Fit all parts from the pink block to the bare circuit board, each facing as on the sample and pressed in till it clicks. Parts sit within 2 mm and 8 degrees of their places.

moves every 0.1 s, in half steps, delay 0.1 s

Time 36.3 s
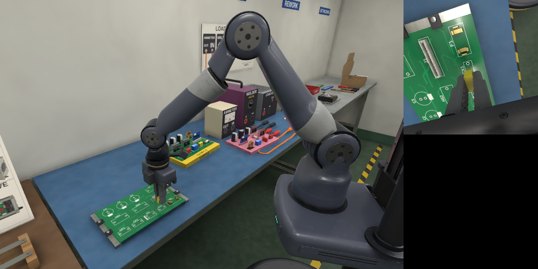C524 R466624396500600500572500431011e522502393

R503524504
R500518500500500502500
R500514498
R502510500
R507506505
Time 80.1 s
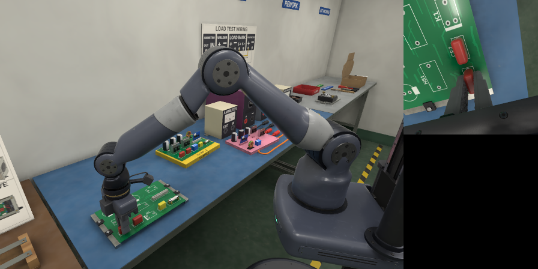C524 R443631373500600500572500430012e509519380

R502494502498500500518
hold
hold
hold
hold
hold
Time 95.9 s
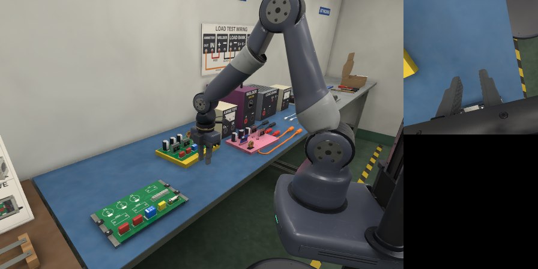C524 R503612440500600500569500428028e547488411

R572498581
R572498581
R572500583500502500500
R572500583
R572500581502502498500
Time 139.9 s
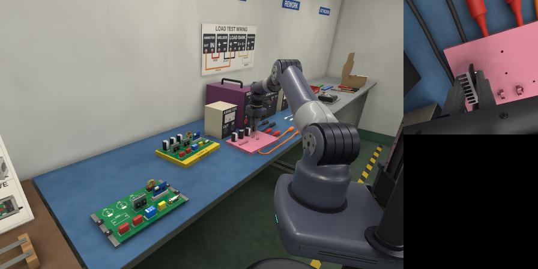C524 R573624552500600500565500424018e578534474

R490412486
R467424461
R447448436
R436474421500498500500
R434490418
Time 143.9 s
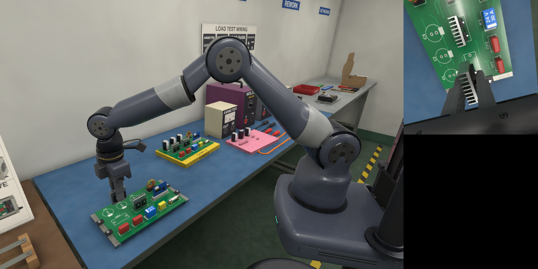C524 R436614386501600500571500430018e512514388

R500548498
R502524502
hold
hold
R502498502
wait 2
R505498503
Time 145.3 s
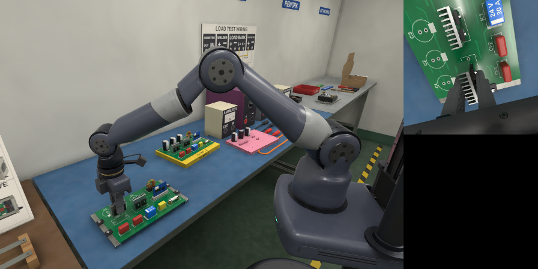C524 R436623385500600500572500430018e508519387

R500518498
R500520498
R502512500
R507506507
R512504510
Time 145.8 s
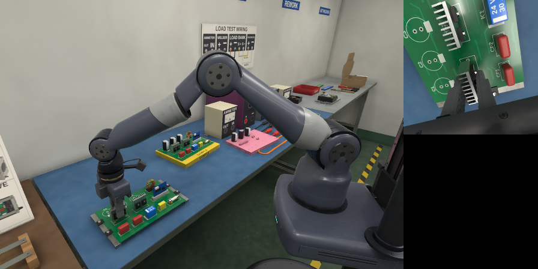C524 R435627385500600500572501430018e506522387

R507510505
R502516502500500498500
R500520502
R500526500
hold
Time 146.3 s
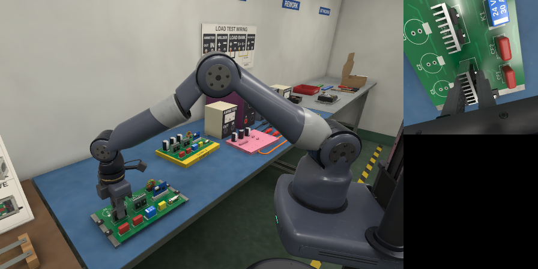C524 R436628385500600499572499430018e506522387

R502528502
R502526502
hold
R502522502
R502510502
R502498502
R502494502
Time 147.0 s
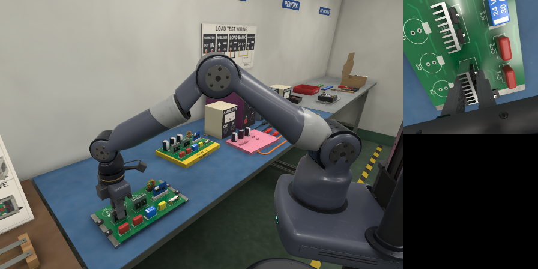C524 R436628385501600499572499430018e506523387

hold
hold
R502494502500500502523
hold
hold
hold
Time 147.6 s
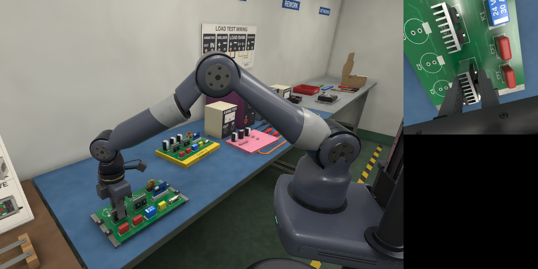C524 R436628385500600499572499430028e506522387

hold
hold
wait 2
R502468502
R505438505
R521430529500502500500
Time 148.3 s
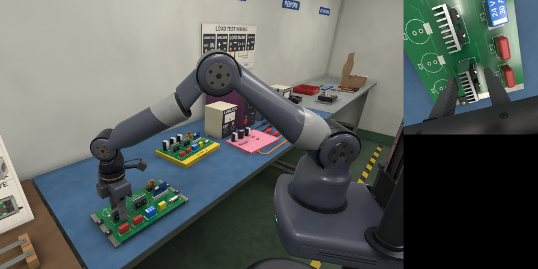C524 R436623385500600500572500430041e509518387

R542444556
R557462574
R564482583
R565494585502502500500
R565498587
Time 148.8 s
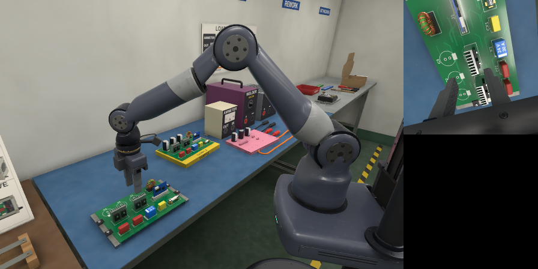C524 R449613402500600499571500430041e519505397

R565498587
R565498585500502500500
R565500585
R567500586500502498500
R565498587
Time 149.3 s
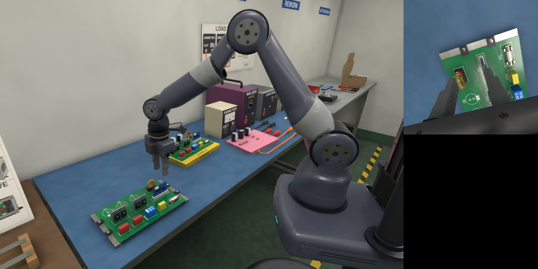C524 R465613423500600500570500429041e527499406

R565498587502502500500
R567500586
R567498586
R567498586
R565500585500502500500
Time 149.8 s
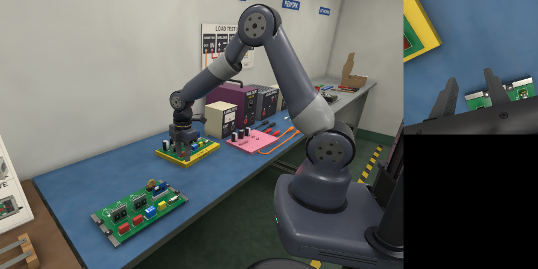C524 R482613447500600500569500428041e536496417

R564500583
R565498585502502498500
R565498587502502498500
R565500587
R564500583500502500500
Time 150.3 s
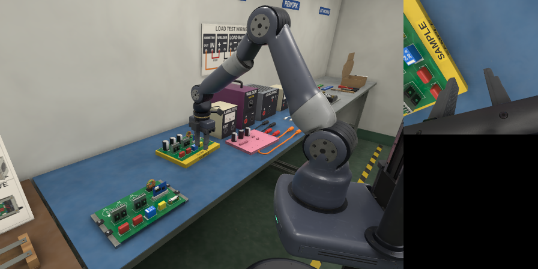C524 R500613470500600500568500427041e545496428

R564500583
R565498585502502500500
R565498585
R564500583
R567500586502502500500
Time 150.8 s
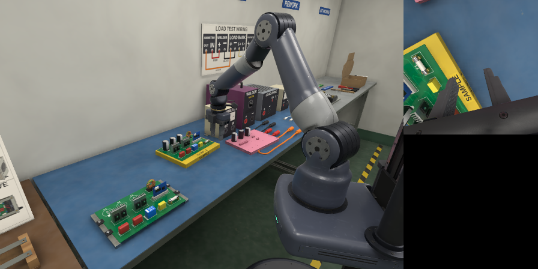C524 R518613493500600499567500426041e552499439

R567500584
R564500583
R560506579500502498500
R554512572
R541520552
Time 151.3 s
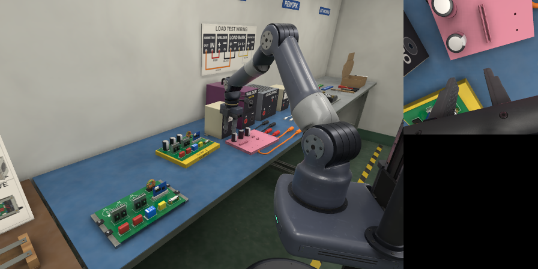C524 R537614518500600499566499424041e561508454

R525522530
R510514513
R503504504
hold
hold
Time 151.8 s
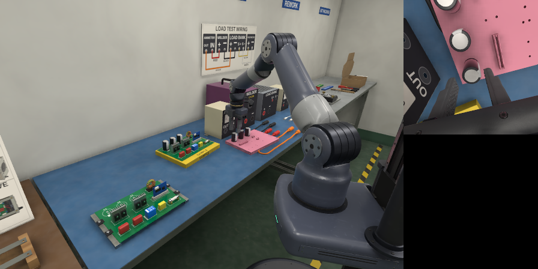C524 R541618525500600500565499424041e563512458

hold
hold
R499498494
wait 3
R500518498
R502536498500498500500
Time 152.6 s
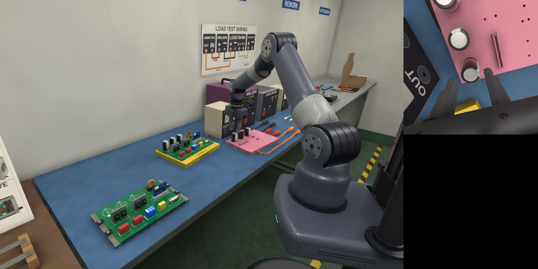C524 R541618524500600500565499424041e562512458

R502540498
R500530500
R500522498
R500514498
hold
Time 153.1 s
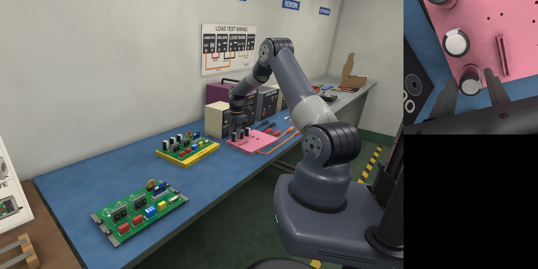C524 R541627524500600499566499425041e561516461

hold
hold
R502498498500500502460
hold
hold
hold
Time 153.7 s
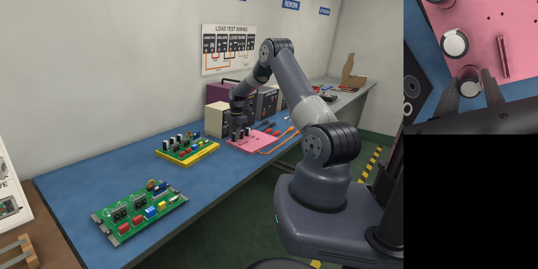C524 R541627524500600500566500425030e562516461

hold
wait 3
R500474500
R500446498
R495418493
R487408482
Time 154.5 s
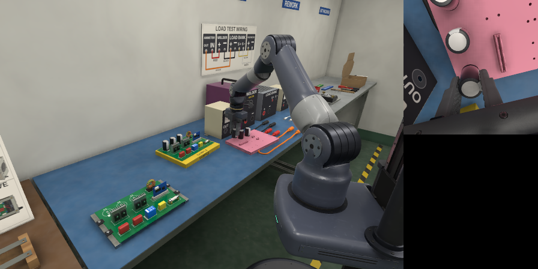C524 R541620524500600500566500425029e562513459

R464426455
R442456430500498498500
R428478417
R425492415500498500500
R427498415
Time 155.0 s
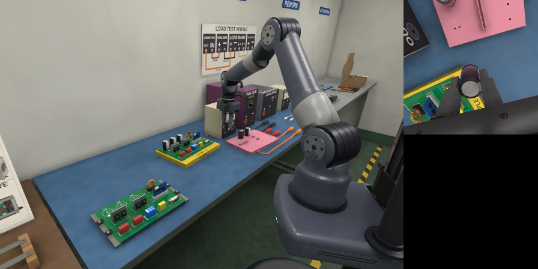C524 R527606508501600500567500426029e559501446

R427498415
R427498415498498502500
R429500414
R427498415
R427498415
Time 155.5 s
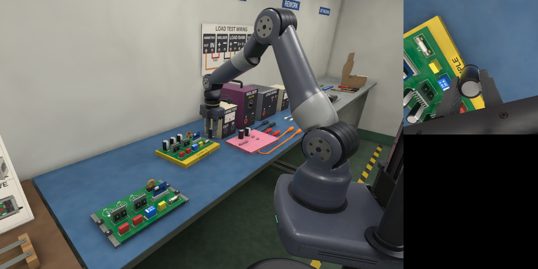C524 R507606485500600500568500426029e550496434

R427500413500498500500
R430498416
R427498415
R428498417498498502500
R427500415
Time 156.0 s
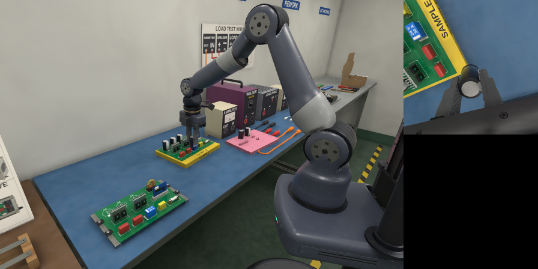C524 R485606460500600500569500427029e540495421

R429498414
R429498414500498500500
R427500415
R428498417
R430498416
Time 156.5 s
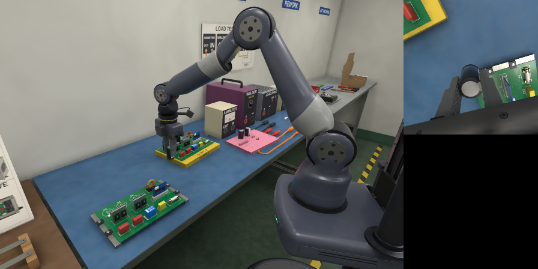C524 R467606439501600501570500428029e531498413

R429498414498498502500
R429502414
R430508418
R432520422498498500500
R450544441
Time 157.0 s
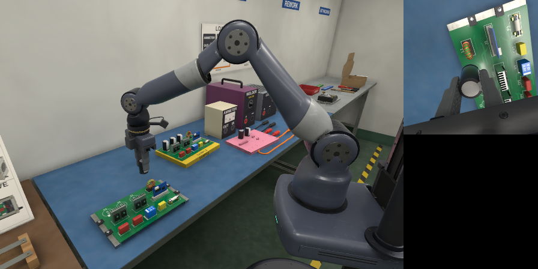C524 R446607416500600500570500429029e520505403

R470566462
R487566482
R499552496
R502528502
hold
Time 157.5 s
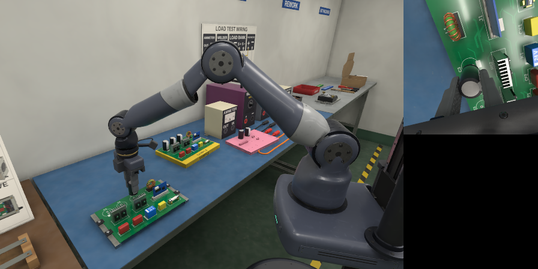C524 R440623408500600500571499429029e510516399

hold
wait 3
R505498503
hold
hold
hold
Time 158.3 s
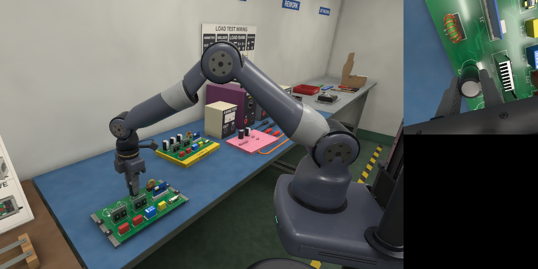C524 R441623409500600500571500429029e510517400

R502508500
R504518497
R504520497
R502512502
R497506507
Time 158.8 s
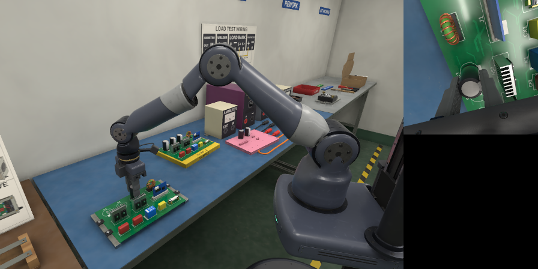C524 R441626408500600500571499429029e509518400

R493506509
R497512507
R502516502502500502500
R502526502
R504532499
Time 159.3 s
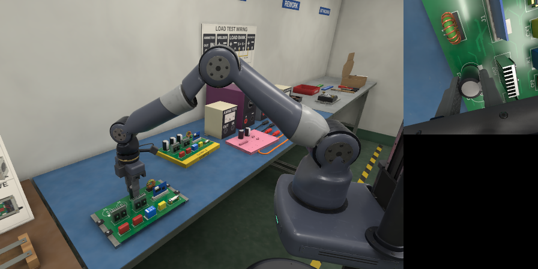C524 R440627409500600500571500430029e508519400

R502528502
hold
hold
R504510501
R504498501
R504494501
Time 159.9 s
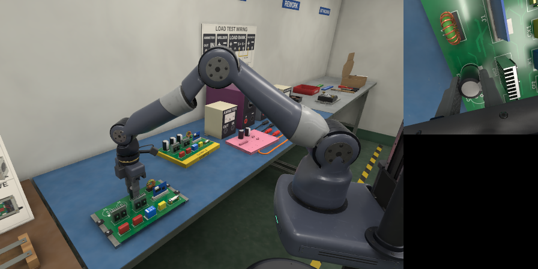C524 R440628409500600500571499430029e508520400

hold
hold
R502494502500500500512
hold
hold
hold
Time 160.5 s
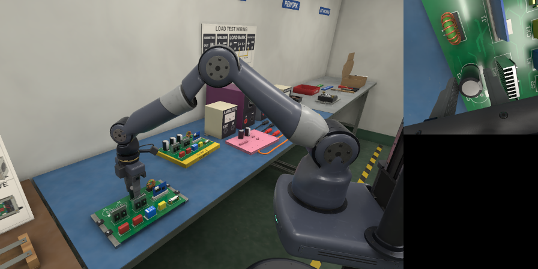C524 R440627409500600500571499430041e509519400

hold
hold
R502468500
R507438505
R529430530
R552446556500502500500
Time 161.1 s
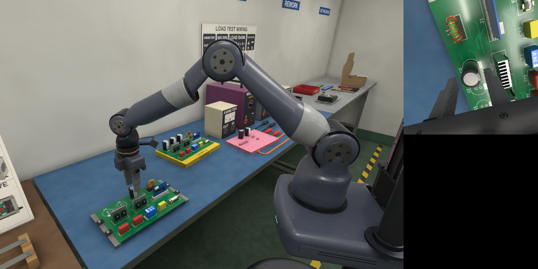C524 R443617411500600500571500430041e513513401

R565466573
R572486579
R576496583500502500500
R576498583
R574498581
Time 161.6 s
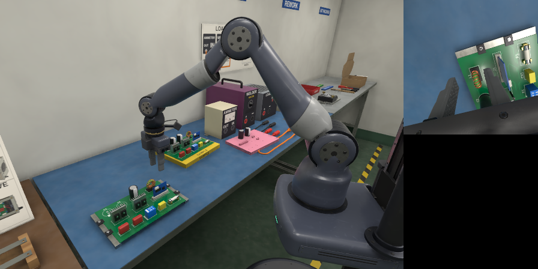C524 R462613432500600499570500429041e525502411

R574498581
R574500581502502500500
R576500581
R576498581
R574498579
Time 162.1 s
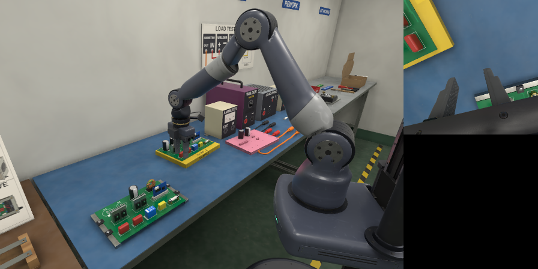C524 R480613452500600500569500428041e534498419

R574500581502502498500
R574500581
R574498581500502500500
R574498581
R574498579502502500500
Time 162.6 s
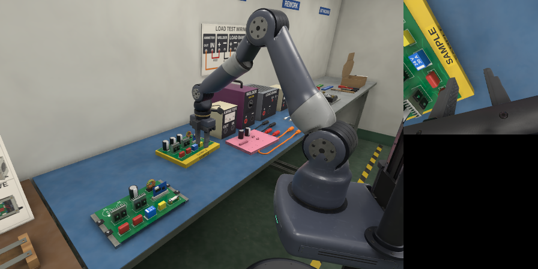C524 R503613477500600499568500427041e546497431

R574500579
R574500581
R574500581500502500500
R574498579
R574498579
